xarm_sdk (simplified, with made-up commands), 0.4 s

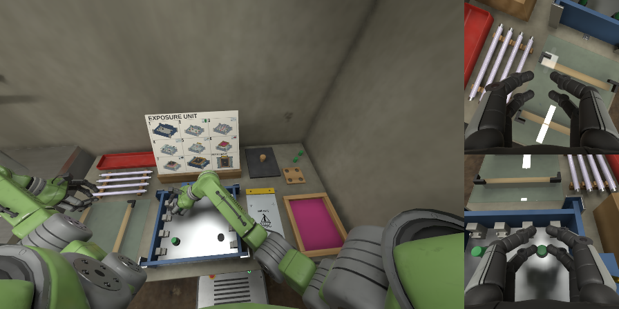R 385 233 89, 0 70 -72, 100 1 0, 14, tips 18 -15 146, 18 15 147, -18 16 147, -18 -15 146. L 413 543 169, 15 -40 -91, -93 -36 0, 25, tips 18 21 146, 18 -20 146, -18 -20 146, -18 20 146. Base. Camera 109 -3 767, 63 -5 -78, -8 -100 0
right.set_servo_cartesian([384.8, 232.7, 89.4, 179.7, -44.1, 90.6])
right.set_gripper_position(93)
right.move_thumb(18.4, -15.3, 146.3)
right.move_index(18.4, 14.5, 146.7)
right.move_middle(-18.4, 15.5, 146.5)
right.move_ring(-18.4, -15.3, 146.4)
left.set_servo_cartesian([413.1, 542.7, 169.4, 179.9, -25.2, -68.8])
left.set_gripper_position(168)
left.move_thumb(18.4, 20.6, 146.3)
left.move_index(18.4, -20.3, 146.2)
left.move_middle(-18.4, -20.3, 146.2)
left.move_ring(-18.4, 20.3, 146.2)
base.move(0.0, 0.0, 0.0)

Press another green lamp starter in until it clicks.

right.set_servo_cartesian([384.6, 232.7, 87.5, 179.7, -44.1, 90.6])
right.set_gripper_position(3)
right.move_thumb(18.4, -8.8, 146.3)
right.move_index(18.4, 6.7, 146.8)
right.move_middle(-18.4, 7.7, 146.6)
right.move_ring(-18.4, -7.8, 146.5)
left.set_servo_cartesian([412.9, 542.6, 169.6, 179.9, -25.2, -68.8])
left.set_gripper_position(169)
left.move_thumb(18.4, 20.8, 146.3)
left.move_index(18.4, -20.7, 146.3)
left.move_middle(-18.4, -20.7, 146.3)
left.move_ring(-18.4, 20.7, 146.3)
